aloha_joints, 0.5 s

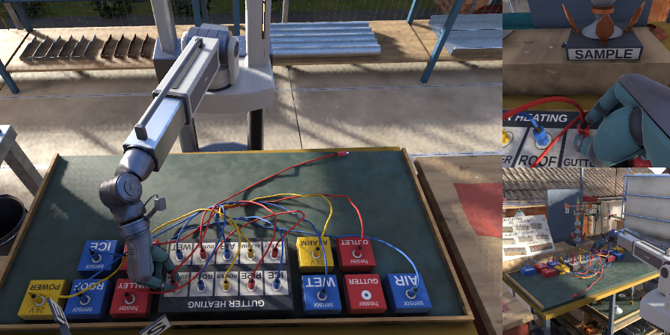R joints 16 94 173 35 -57 6, 817 -87 85, 16 60 -79, 95 -31 -4, 0, tips 14 41 122, 15 63 122, 7 33 70, -8 29 63, -17 31 56. Torso joints 575. Base. Camera 1141 66 849, -64 4 -77, 7 100 0
[0.285, 1.635, 0.173, 0.606, -0.995, 0.105, 0.00, 0.014, 0.041, 0.122, 0.015, 0.063, 0.122, 0.007, 0.033, 0.070, -0.008, 0.029, 0.063, -0.017, 0.031, 0.056, 0.575, 0.000, 0.000, 0.000]

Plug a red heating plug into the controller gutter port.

[0.285, 1.628, 0.174, 0.608, -0.989, 0.100, 0.00, 0.018, 0.065, 0.110, 0.020, 0.040, 0.115, 0.006, 0.033, 0.070, -0.008, 0.029, 0.062, -0.016, 0.031, 0.056, 0.575, 0.000, 0.000, 0.000]
